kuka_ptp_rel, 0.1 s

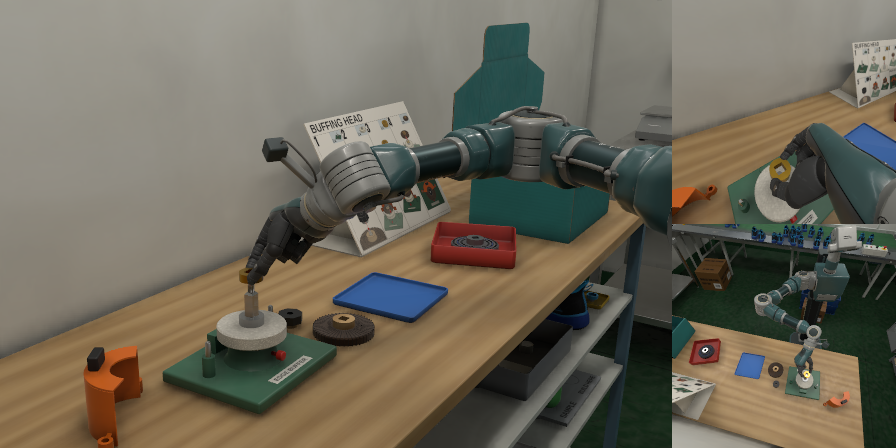R joints 92 46 -93 107 -137 83 -45, 645 -152 158, 48 30 -83, 52 -85 -1, 16, tips 15 25 124, 15 69 125, 7 45 62, -10 43 56, -22 42 51. Torso joints 663. Base. Camera 160 743 538, 36 -89 -29, -93 -38 1

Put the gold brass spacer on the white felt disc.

PTP_REL {A1 -0.03, A2 -0.79, A3 -0.22, A4 -0.28, A5 -0.45, A6 1.19, A7 0.98}
GRIP(1.5)
